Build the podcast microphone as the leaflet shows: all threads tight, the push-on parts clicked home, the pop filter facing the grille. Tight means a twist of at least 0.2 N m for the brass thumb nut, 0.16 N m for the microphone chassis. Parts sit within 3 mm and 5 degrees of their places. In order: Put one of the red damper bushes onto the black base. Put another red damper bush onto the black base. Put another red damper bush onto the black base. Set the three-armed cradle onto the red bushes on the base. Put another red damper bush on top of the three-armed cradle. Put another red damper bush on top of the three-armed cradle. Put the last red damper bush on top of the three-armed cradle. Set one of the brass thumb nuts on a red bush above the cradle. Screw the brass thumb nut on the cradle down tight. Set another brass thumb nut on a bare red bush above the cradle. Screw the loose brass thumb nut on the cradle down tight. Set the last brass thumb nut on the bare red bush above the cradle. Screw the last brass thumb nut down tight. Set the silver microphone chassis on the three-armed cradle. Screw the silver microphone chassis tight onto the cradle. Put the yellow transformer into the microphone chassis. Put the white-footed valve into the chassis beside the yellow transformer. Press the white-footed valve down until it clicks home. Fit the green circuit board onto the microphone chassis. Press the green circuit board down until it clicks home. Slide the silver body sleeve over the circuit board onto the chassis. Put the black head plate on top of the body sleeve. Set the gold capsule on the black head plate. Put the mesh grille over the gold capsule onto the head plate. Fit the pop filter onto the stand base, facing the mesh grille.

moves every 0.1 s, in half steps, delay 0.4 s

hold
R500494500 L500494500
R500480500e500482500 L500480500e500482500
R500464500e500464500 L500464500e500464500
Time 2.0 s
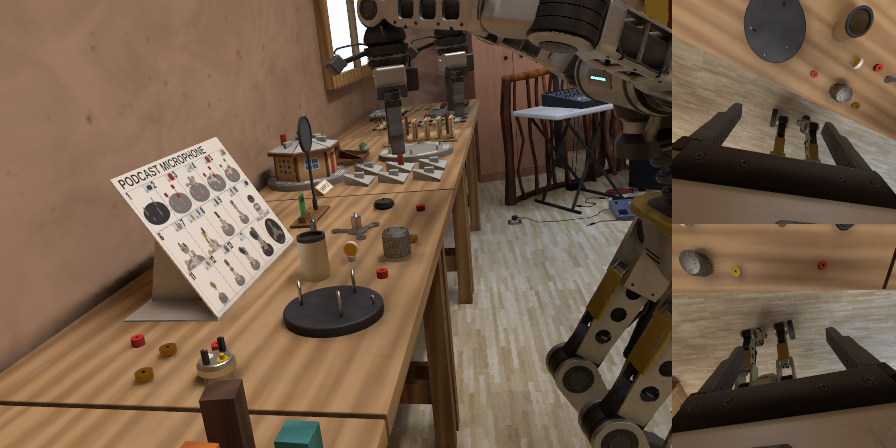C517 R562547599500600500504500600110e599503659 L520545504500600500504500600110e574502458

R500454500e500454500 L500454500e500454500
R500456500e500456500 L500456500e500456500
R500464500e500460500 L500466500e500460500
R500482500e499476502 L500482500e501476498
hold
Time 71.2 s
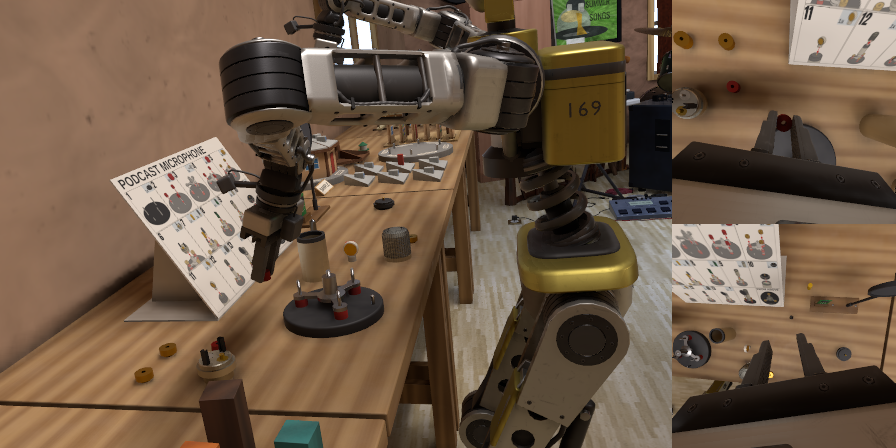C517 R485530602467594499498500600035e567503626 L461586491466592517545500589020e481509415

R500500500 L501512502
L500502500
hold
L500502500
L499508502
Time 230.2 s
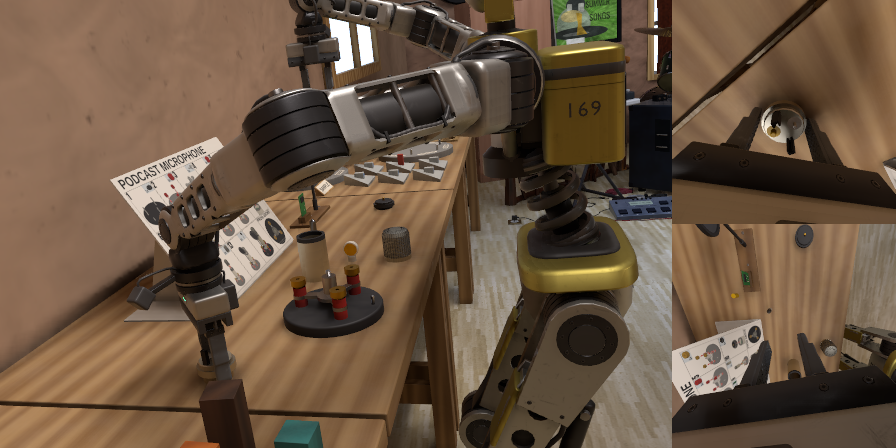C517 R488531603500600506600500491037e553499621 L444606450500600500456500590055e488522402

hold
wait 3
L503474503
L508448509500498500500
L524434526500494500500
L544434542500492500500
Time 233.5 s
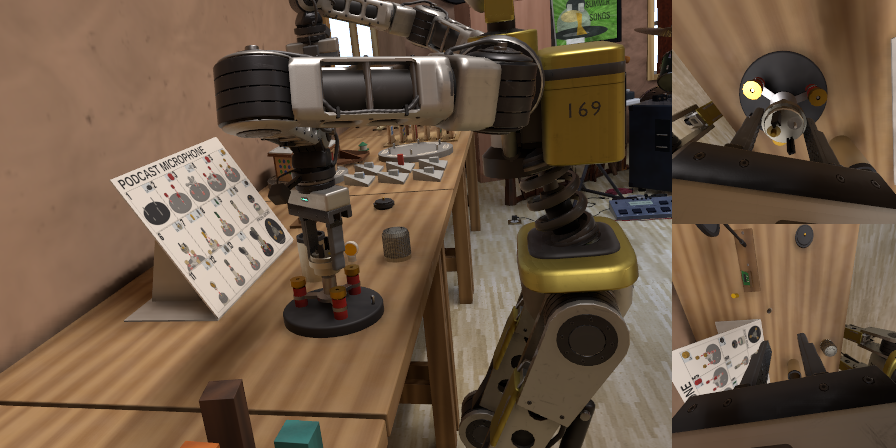C517 R488531603500600506600500491037e553499621 L485587492500600501438499578055e477511423

L500502500500540500500
L500502500500582500500
L498502499499600502500e500496500
L498502499499600502500
L498502499499600502500
L498502499499600502500
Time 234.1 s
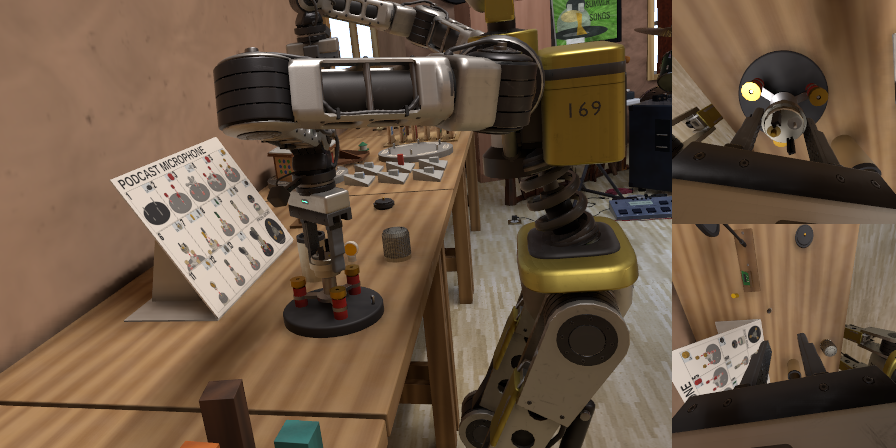C517 R488531603500600506600500491037e553499621 L485588492500600501440499580055e477512423

L498502499499602502500e500492500
L498502499499602502500
L500502500499602502500
L500502500501600502500
L500502500501600502500
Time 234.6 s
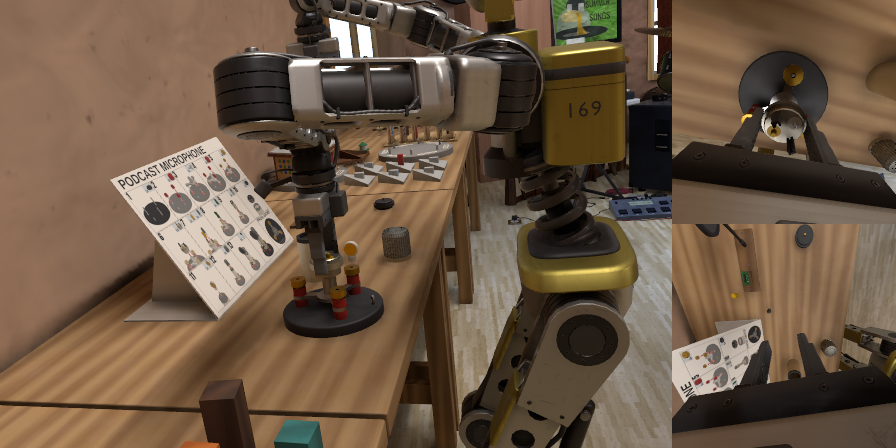C517 R488531603500600506600500491037e553499621 L485588492500600501534499594055e477512423

L500502500499594502500e499496502
L500502500499560502500
hold
hold
hold
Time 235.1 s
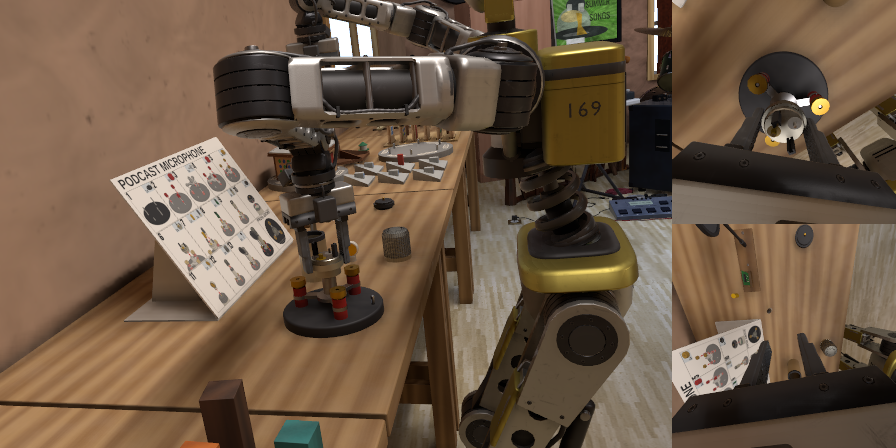C517 R488531603500600506600500491037e553499621 L485588492500600501596499528055e477511423

L500502500499500502510
L500502500499500502509
hold
hold
L500500500500474500500
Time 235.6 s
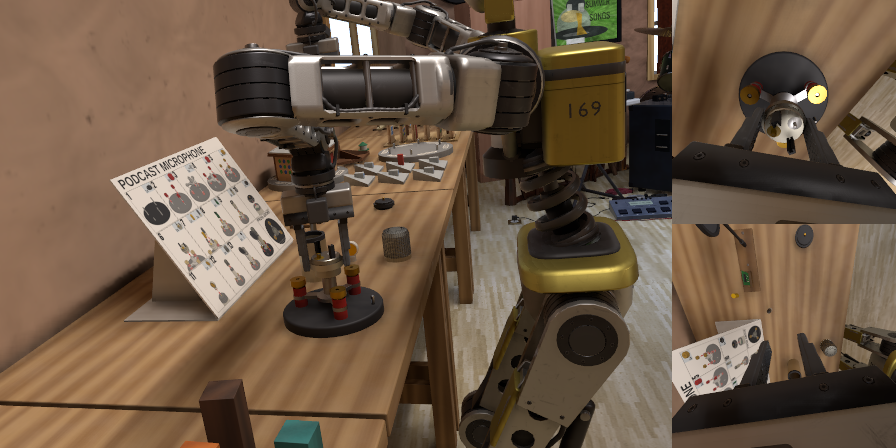C517 R488531603500600506600500491037e553499621 L485588492501600501600499502055e477510423

L500500500500432500500
L500500500500400500500
L500500500500390500500e500498500
L500500500500388500500
L500500500500388500500
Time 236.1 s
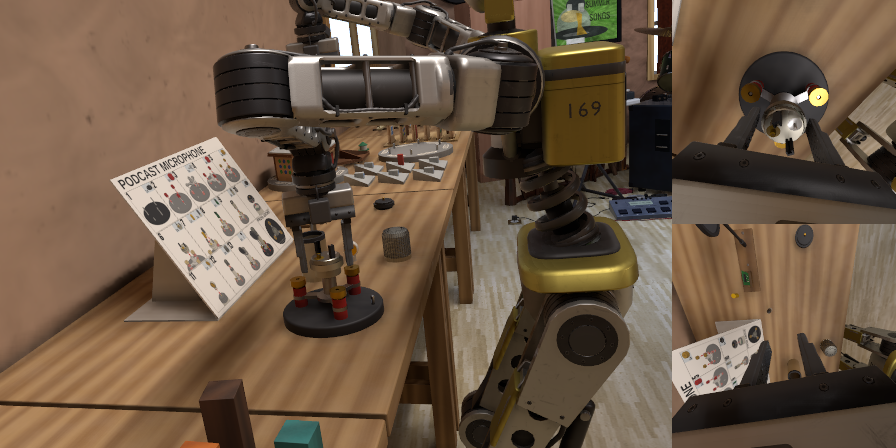C517 R488531603500600506600500491037e553499621 L485588492500600500599500516064e477511424

L500500500502390499500e501500496
L500500500502390499500
L500500500500388500500
L500500500500388500500
L500500500500388500500e499500502
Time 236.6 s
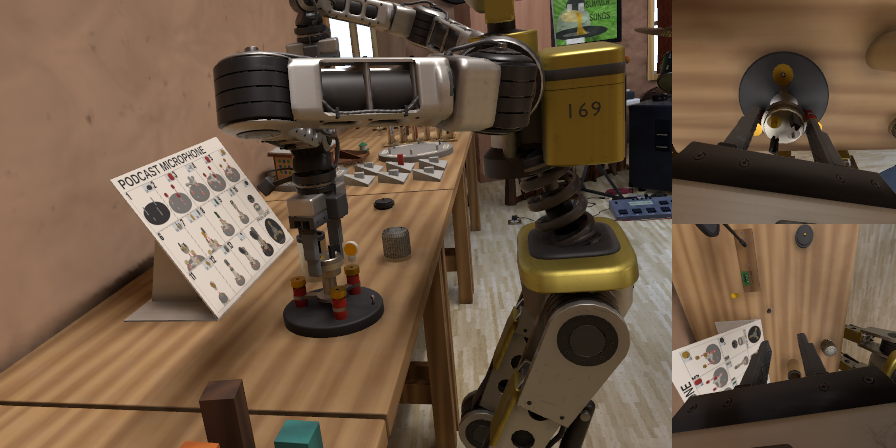C517 R488531603500600506600500491037e553499621 L485588492500600500539500592064e477511424

L500500500501388498500
L500500500501390498500
L500500500500390500500e500500500
L500500500500388500500
L500500500502388501500
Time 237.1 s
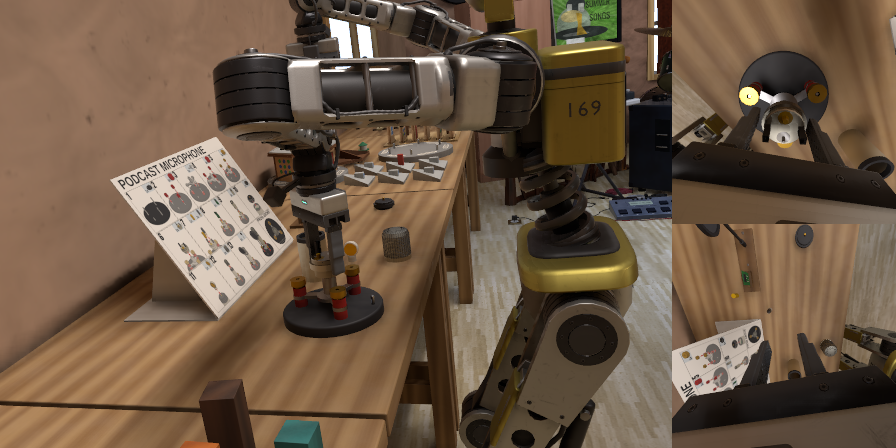C517 R488531603500600506600500491037e553498621 L485588492499600500450499587064e477512423

L500500500502388501500e501500498
L500500500501390498500
L500500500501390498500
L500500500500388500500
L500500500500388500500e499498502
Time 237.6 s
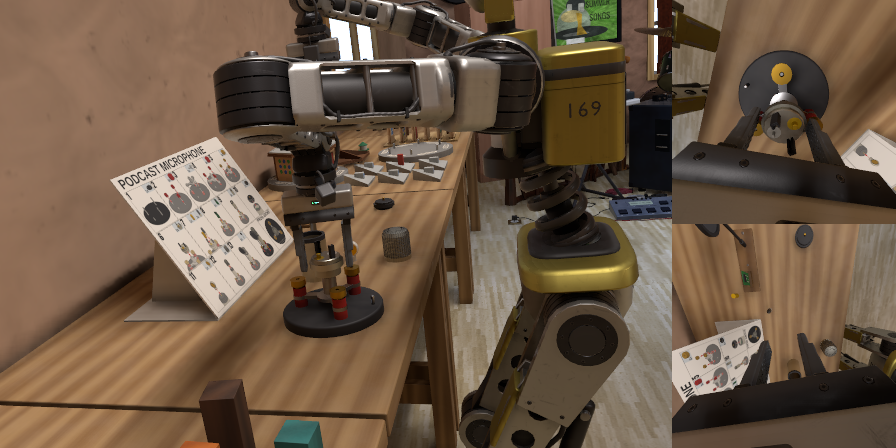C517 R488531603500600506600500491037e553499621 L485588492499600501400499492064e477512423

L500500500501390498500
L500500500501390498500
L500500500500388500500
L498500499500388500500e500498500
L500500500501388498500
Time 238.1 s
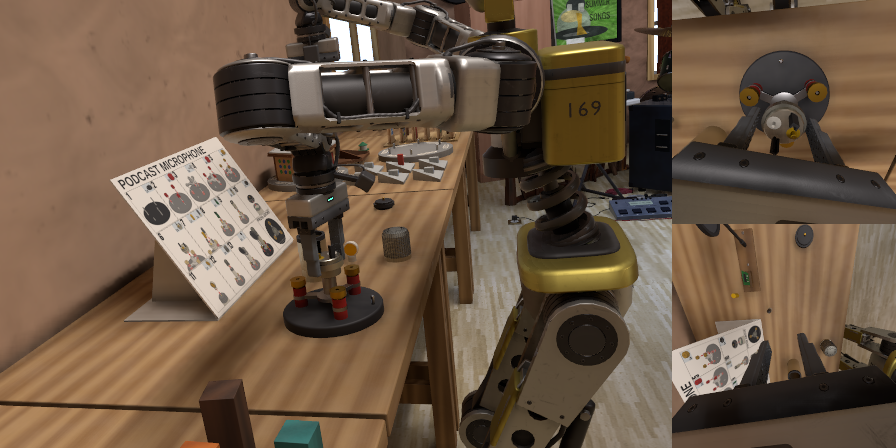C517 R488531603500600506600500491037e553499621 L485588492500600501455500410064e477513423

L500500500501388498500
L500500500500390500500
L500500500500414500500e500498500
L502500501500456500500
hold
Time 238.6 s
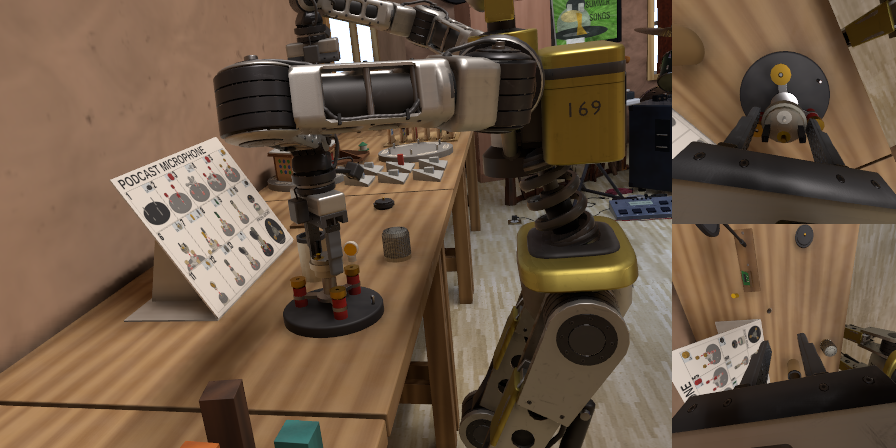C517 R488531603500600506600500491037e553498621 L485588492500600501554501416064e477514422

L500500500
hold
L500500500500500500480
hold
L500500500
hold
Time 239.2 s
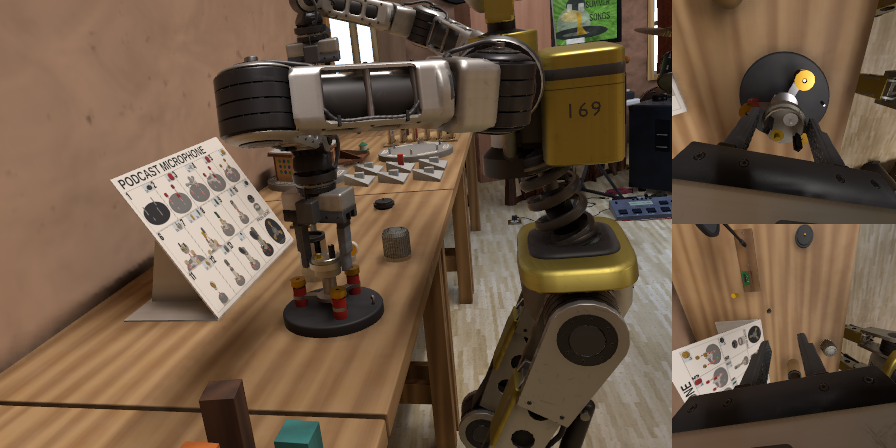C517 R488531603500600506600500491037e553499621 L485588492499600501588501452064e477514422

L500500500500526500500
L500500500500570500500
L500500500500600500500
L500500500500608500500e500494500
L500500500499610502500
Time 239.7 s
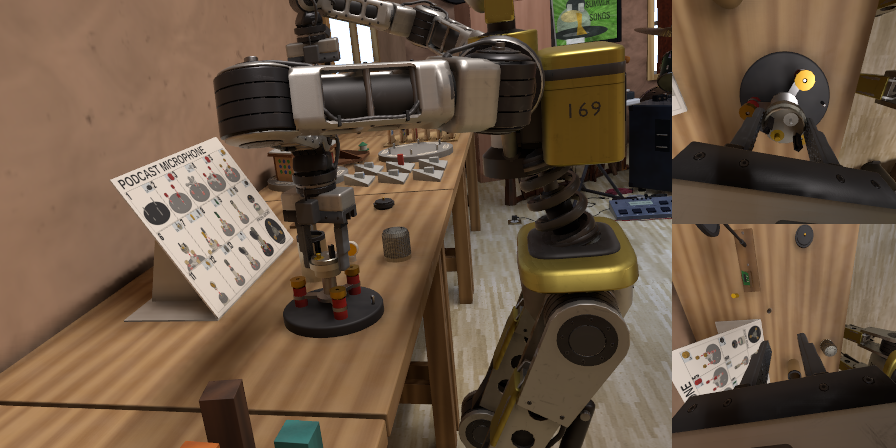C517 R488531603500600506600500491037e553499621 L485588492499600501587501450055e477514422

L500500500499612502500
L500500500499612502500
L500500500499612502500e500494500
L500500500499612502500
L500500500499612502500
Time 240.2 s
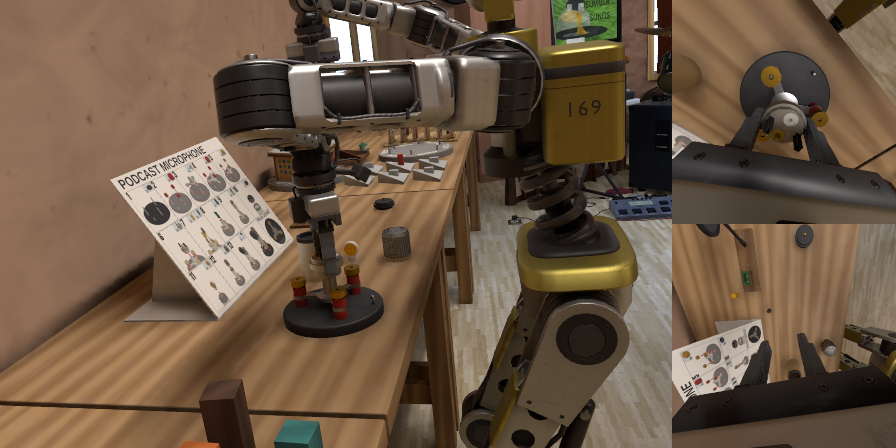C517 R488531603500600506600500491037e553498621 L485588492500600501513501401055e477513422

L500500500499612502500
L500500500499612502500e499492502
L500500500499610504500
L500500500501610504500
L500500500501612504500
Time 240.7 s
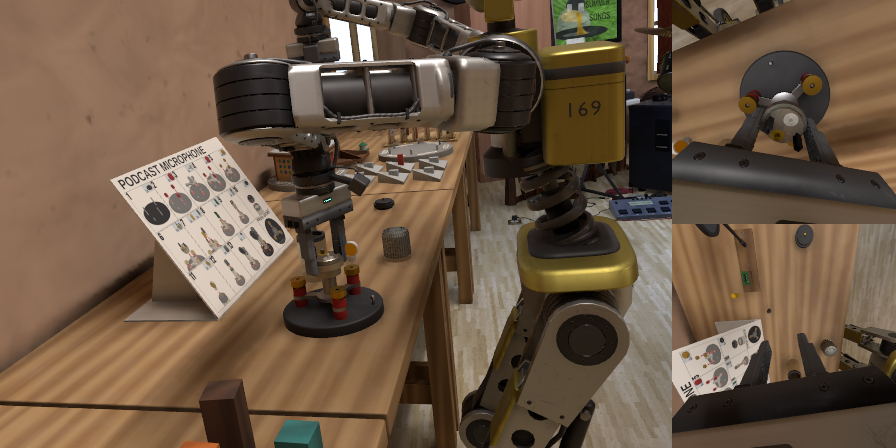C517 R488531603500600506600500491037e553499621 L485588492500600501428501430055e477513423

L498498499501612504500e501492498
L498498499501612504500
L498498499501612504500
L498498499503612505500
L498498499503612503500e502494499
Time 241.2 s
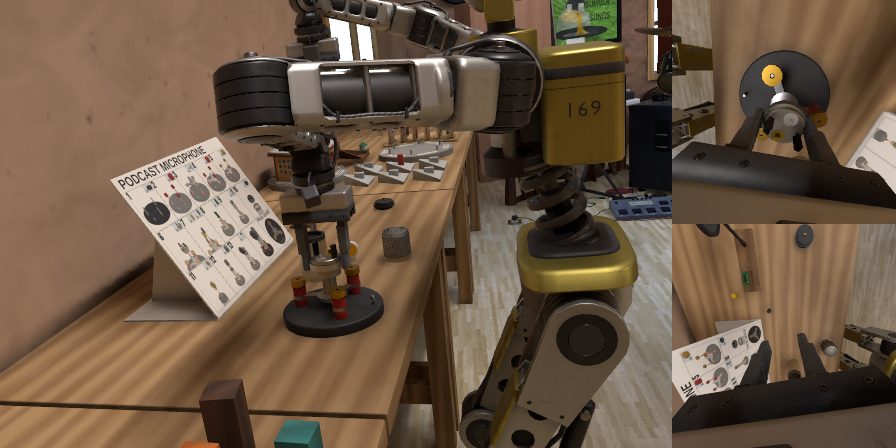C517 R488531603500600506600500491037e553498621 L485588492501600500406501535055e477513423

L498498499503612503500
L498498499503610503500
L500498500504610501500
L500498500504612501500e503494497
L500498500502612501500
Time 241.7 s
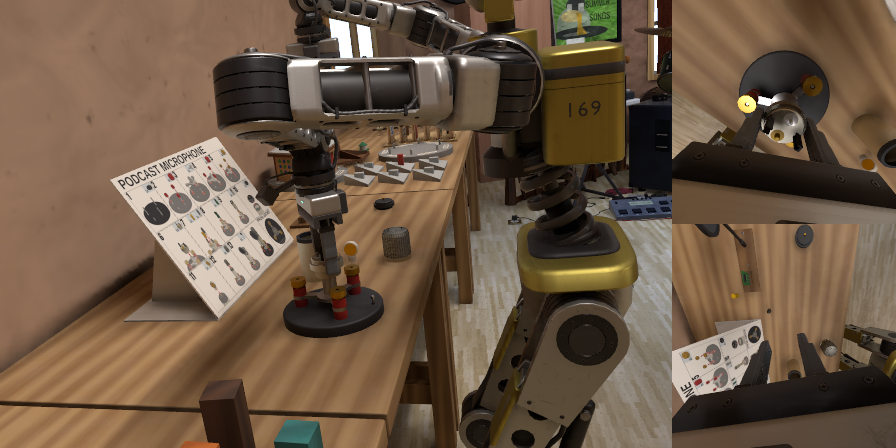C517 R488531604500600506600500491037e553499621 L485588492501600499482501598055e477512424

L500498500502612501500
L500498500502612501500
L500498500500612500500e501496498
L500498500500586500500
L500498500500542500500
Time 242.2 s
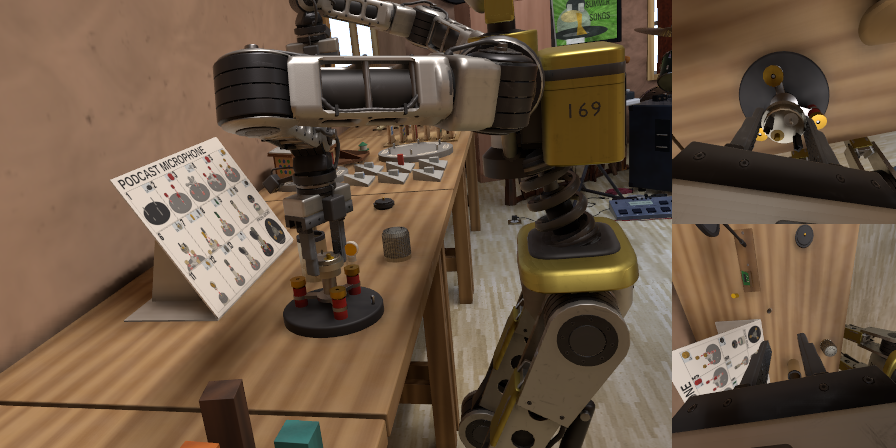C517 R488531603500600506600500491037e553499621 L485588492499600500568501574055e477511424

L500498500500512500500
hold
hold
hold
hold
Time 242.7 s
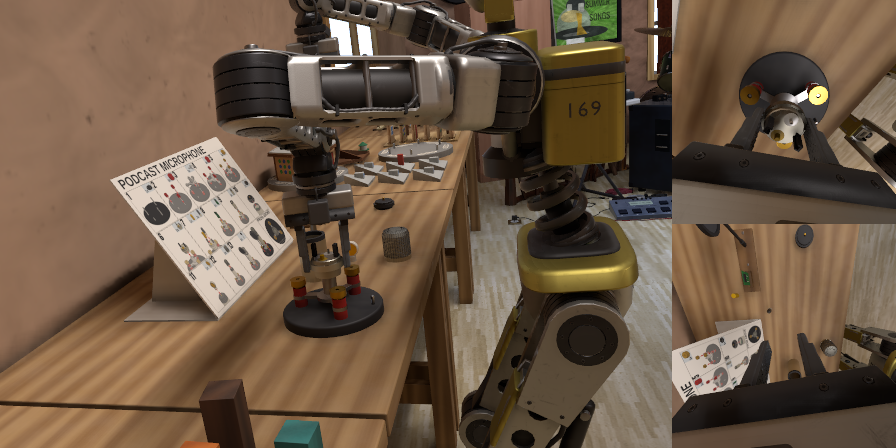C517 R488531603500600506600500491037e553499621 L485588492499600501600501502055e477511424

L500496500
hold
hold
L500496500500500500510
L500496500500500500509
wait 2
L500500500501476498500
L500500500501432498500
L500500500500400500500e499498502
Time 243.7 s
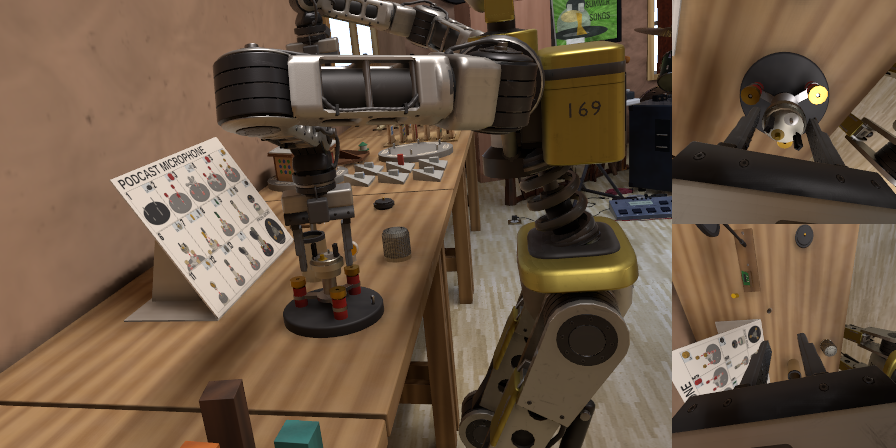C517 R488531603500600506600500491037e553499621 L485588492499600501600501502064e477510424

L500502500500390500500
L500500500501388498500
L500500500501388498500e501500498
L500500500500388500500
L500500500500390500500
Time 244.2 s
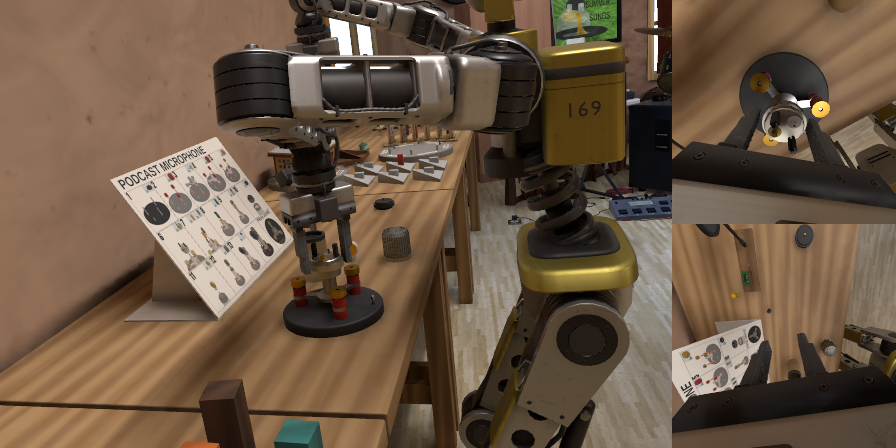C517 R488531603500600506600500491037e553499621 L485588492499600501585500552064e477511423

L500500500501390498500
L501500498501388498500e501500498
L500500500500388500500
L500500500500388500500
L500500500500388500500e500498500
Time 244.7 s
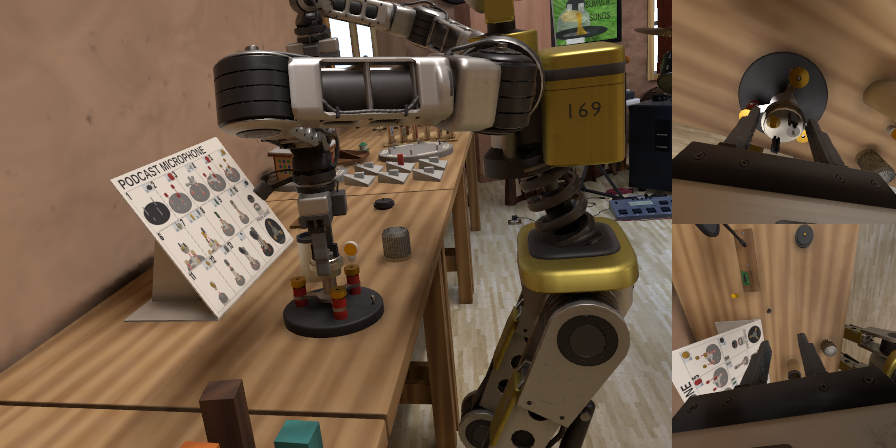C517 R488531603500600506600500491037e553499621 L485588492500600500500500600064e477511423

L500500500502390501500
L500500500502390501500
L500500500501388498500
L500500500501388498500e500498500
L500500500500388500500
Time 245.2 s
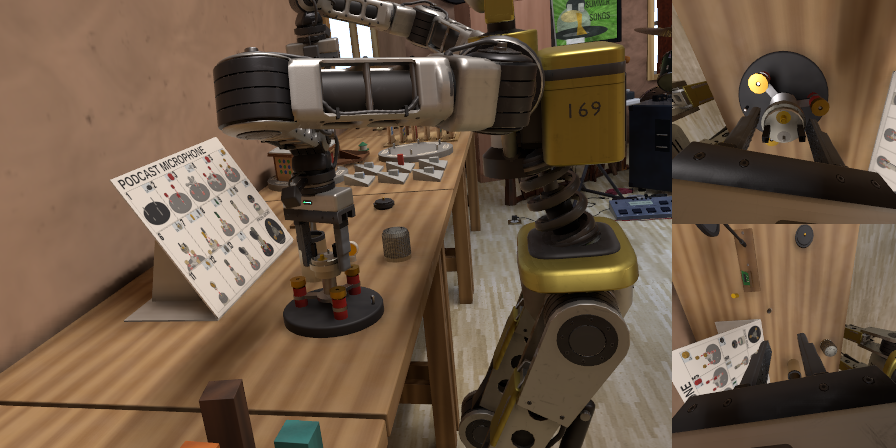C517 R488531603500600506600500491037e553499621 L485588492500600500414499551064e477511423

L500500500500390500500
L500500500501390498500
L500500500501388498500e500500500
L500500500500388500500
L500500500500388500500
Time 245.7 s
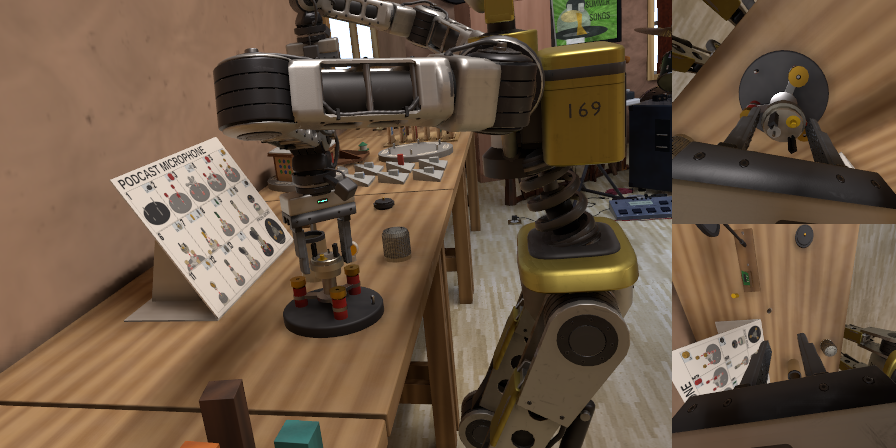C517 R488531603500600506600500491037e553499621 L485588492499600500412500453064e477512423

L500500500500390500500
L500500500500390500500e499500502
L500500500500388500500
L500500500501388498500
L500500500501388498500e500502500
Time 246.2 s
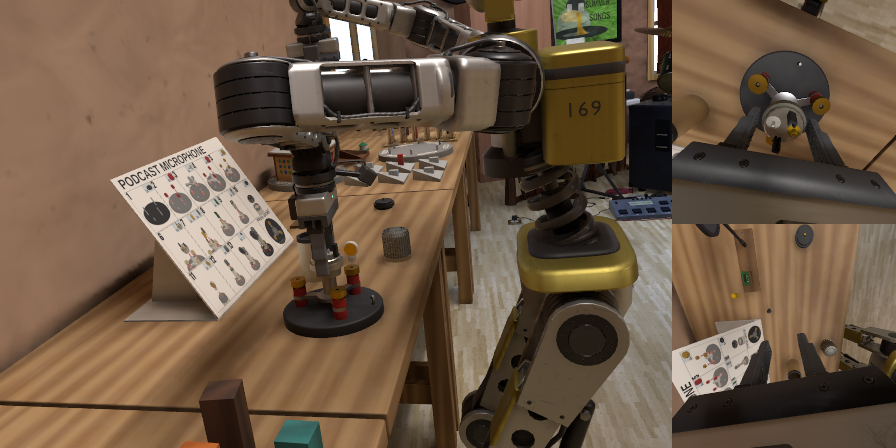C517 R488531603500600506600500491037e553499621 L485588492500600501485501401064e477513423

L500500500500414500500
L500500500500458500500
L500500500
hold
L500500500500500500500
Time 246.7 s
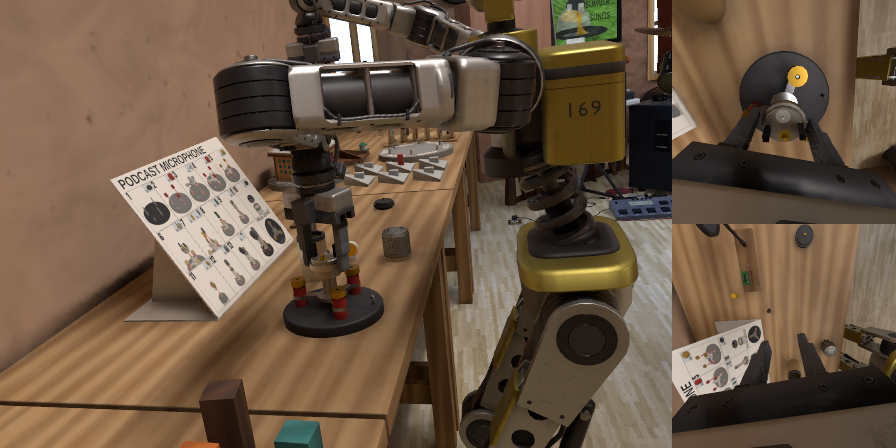C517 R488531603500600506600500491037e553498621 L485588492500600501582500443064e477513422

L500500500500500500480
hold
hold
hold
L500500500500508500500
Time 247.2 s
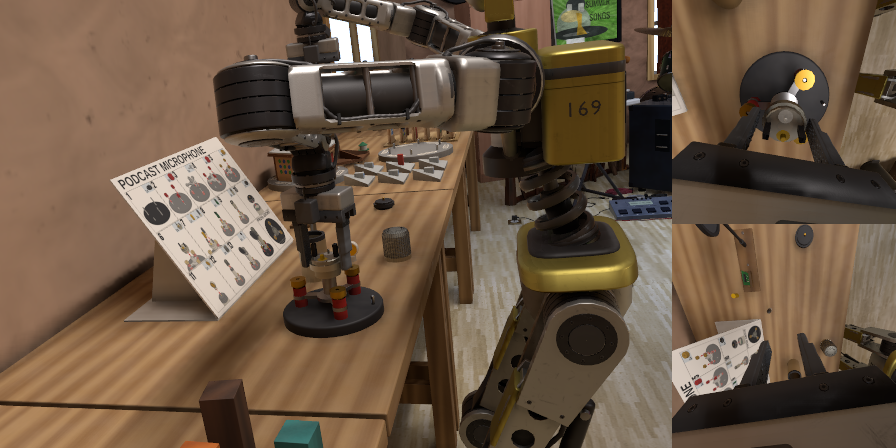C517 R488531603500600506600500491037e553498621 L485588492500600501588500452063e477513422

L500500500500546500500
L500500500500586500500
L500500500499606502500e500494500
L500500500499612502500
L500500500499612502500
L500500500499612502500e499494502
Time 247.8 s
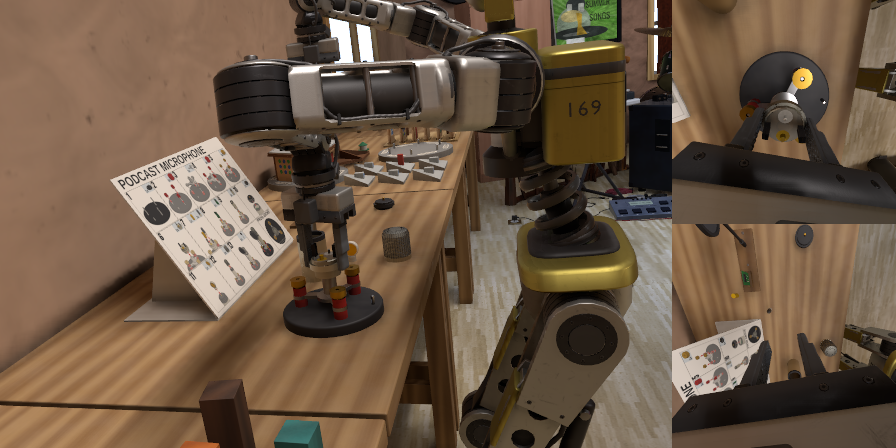C517 R488531603500600506600500491037e553498621 L485588492500600501580500440055e477514422

L500500500501612502500
L500500500501612502500
L500500500499610502500
L500500500499610502500e500494500
L500500500499612502500
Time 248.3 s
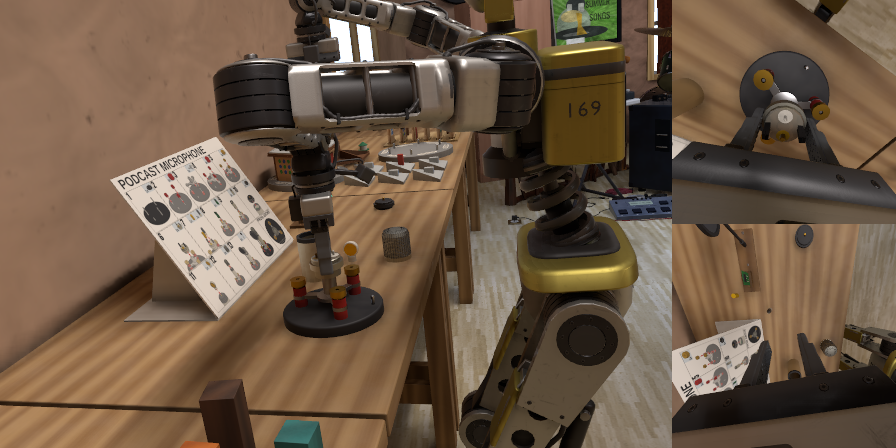C517 R488531603500600506600500491037e553498621 L485588492500600500492500400055e477513423

L500500500499612502500
L500500500499612502500e499494502
L500500500501612502500
L498500499501612502500
L498498499501610502500
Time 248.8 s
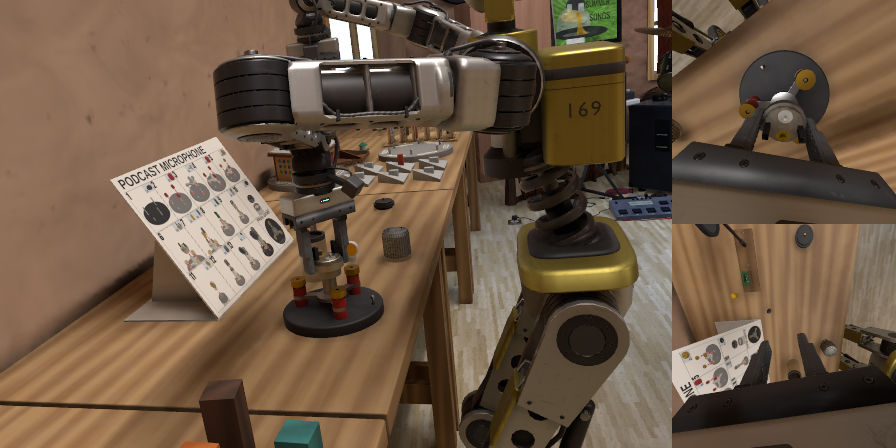C517 R488531603500600506600500491037e553499621 L485588492500600500416500446055e477512423

L498498499501610502500e501494502
L498498499501612502500
L498498499501612502500
L498498499501612502500
L498498499501612502500e501494496
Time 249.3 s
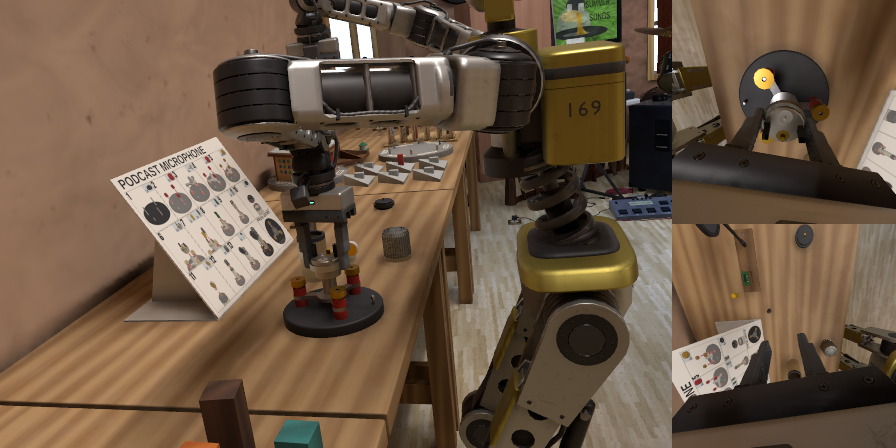C517 R488531603500600506600500491037e553498621 L485588492501600500416500554055e477512423

L498498499501610502500
L498498499501610502500
L498498499501612502500
L498498499502612501500e502494494
L498498499502612501500
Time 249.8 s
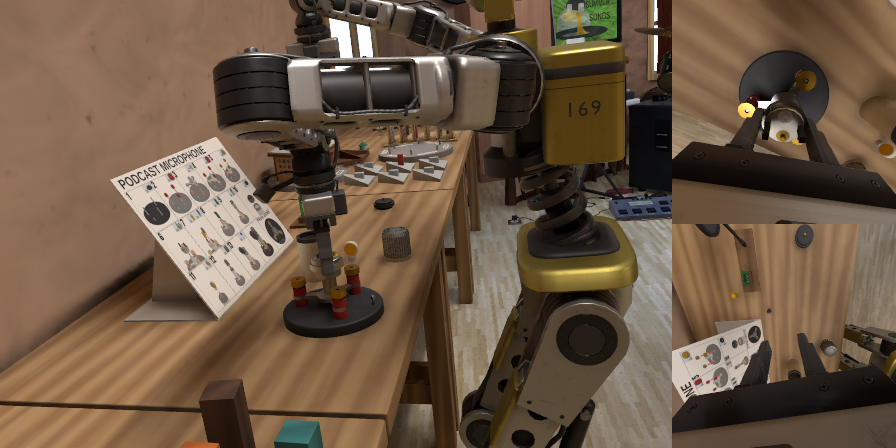C517 R488531603500600506600500491037e553498621 L485588492501600500503500600055e477511424

L498498499502612501500
L499498502502604501500
L499498502502566501500e501494496
hold
hold
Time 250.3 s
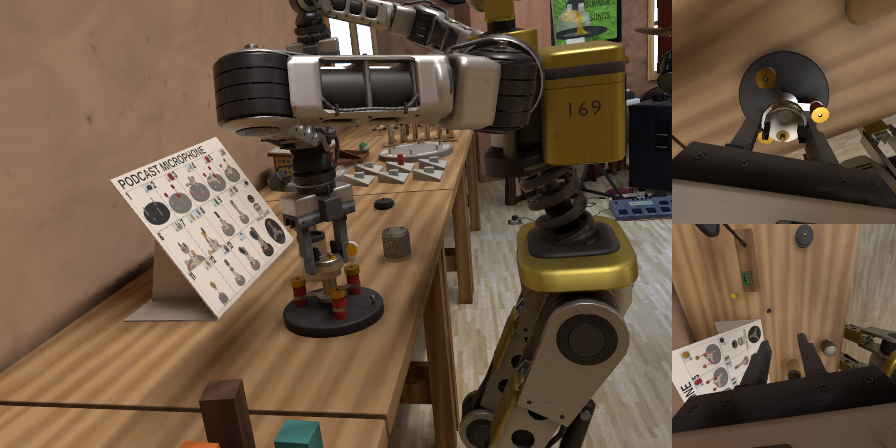C517 R488531604500600506600500491037e553498621 L485588492500600500587500549055e477511424

hold
L500498500502500501510
hold
hold
L500500500
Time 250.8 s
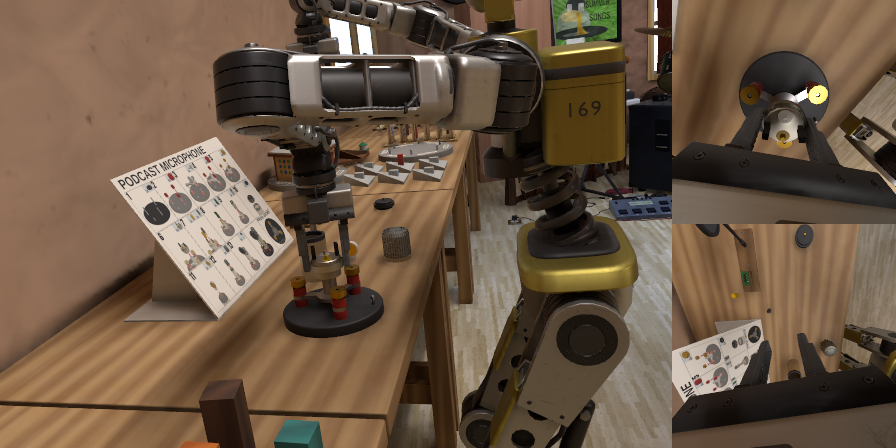C517 R488531603500600506600500491037e553499621 L485588492500600500600500502055e477510424

L500500500500492500500
L500500500500454500500
L500500500501414498500
L500500500501394498500e500500500
L500502500501388498500
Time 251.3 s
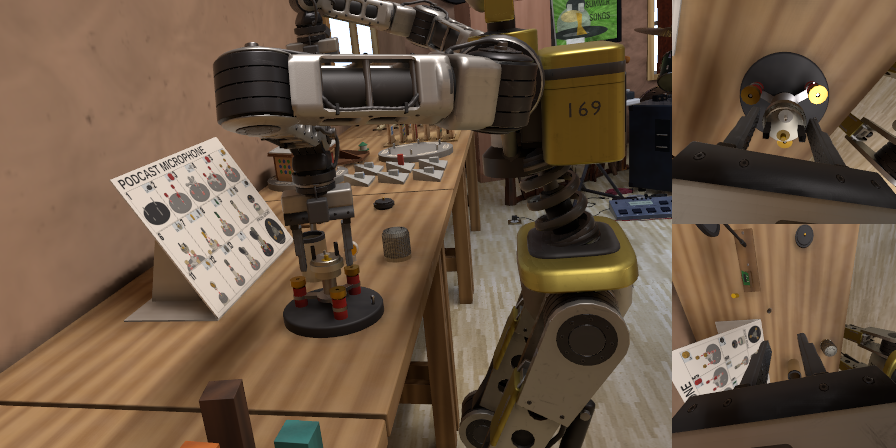C517 R488531603500600506600500491037e553499621 L485588492499600501600501502065e477510423

L500500500500388500500
L500500500500388500500
L500500500501390498500e500498500
L500500500501390498500
L500500500500388500500
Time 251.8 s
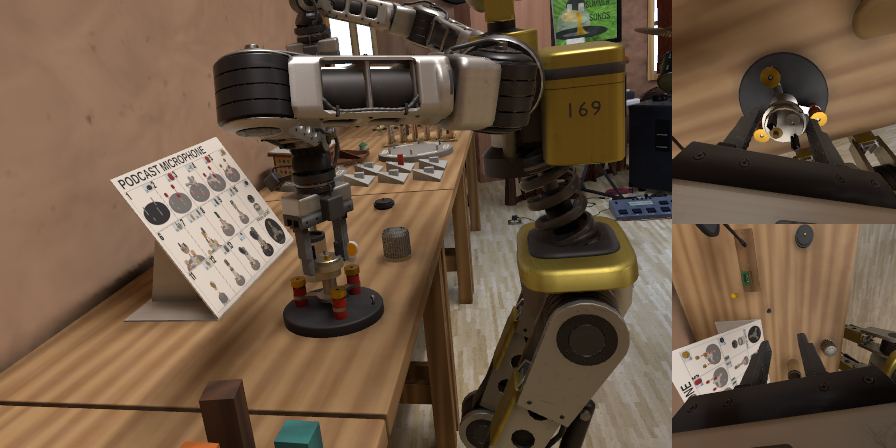C517 R488531603500600506600500491037e553499621 L485588492500600501565500576065e477511423

L500500500500388500500
L500500500501388498500e501498498
L500500500502388499500
L500500500500390500500
L501500498500390500500
